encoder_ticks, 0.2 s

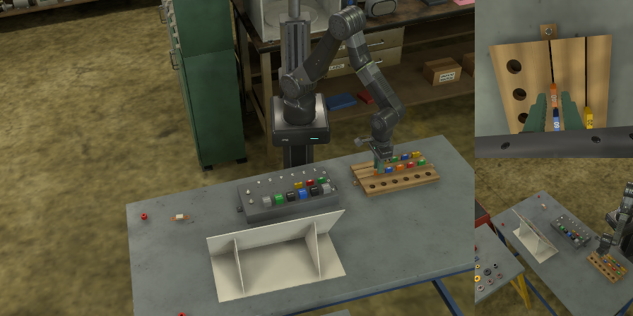R joints -41 42 88 0 49 117, 478 273 57, 0 0 -100, -97 -24 0, 20. Torso joints 501. Base. Camera 1976 -102 1406, -76 -8 -64, -2 100 -9
1585,2529,3054,2045,2608,3379,20,501,0,0,2048

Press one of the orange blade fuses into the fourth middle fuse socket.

1584,2542,3059,2045,2589,3380,20,501,0,0,2048
